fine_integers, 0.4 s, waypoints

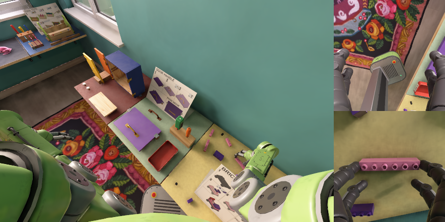R 360 -498 21, 0 0 -100, 83 57 0, 93, tips 19 -54 146, 18 55 146, -18 47 146, -18 -48 147. L 269 550 328, 0 0 -100, 90 -44 0, 126, tips 18 74 147, 18 -74 147, -18 -74 147, -18 74 147. Base. Camera 103 6 955, 56 4 -82, 8 -100 0
35979,-49822,2104,-14621,-27736,-28,9297,1865,-5386,14629,1842,5511,14639,-1842,4674,14644,-1842,-4797,14662,26861,55032,32817,26654,16610,-20,12610,1842,7400,14657,1842,-7408,14654,-1842,-7408,14654,-1842,7407,14654,0,0,0

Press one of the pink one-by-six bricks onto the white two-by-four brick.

36001,-49839,2086,-14624,-27749,-24,9968,1865,-5995,14625,1842,5582,14626,-1842,2733,14645,-1842,-2908,14663,26886,55017,32812,26655,16610,-24,12610,1842,7400,14657,1842,-7408,14654,-1842,-7408,14654,-1842,7408,14653,-14,2,0
